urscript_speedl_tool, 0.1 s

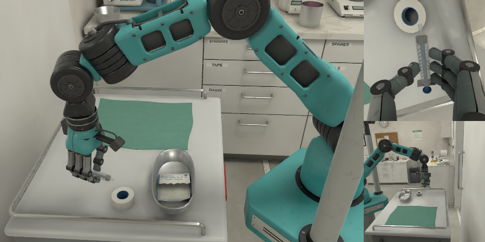R -189 527 575, 1 100 0, -44 0 -90, 10, tips 0 -12 120, 19 12 122, 0 13 122, -19 13 122. Camera 1533, 0 57 82, 100 0 0

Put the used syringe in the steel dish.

speedl(in_tool([0.091, -0.081, -0.013, -0.01, 0.00, 0.72]), a=5)
rq_move(255)
set_thumb([0.000, 0.000, 0.000])
set_index([0.000, 0.000, 0.000])
set_middle([0.000, 0.000, 0.000])
set_ring([0.000, 0.000, 0.000])
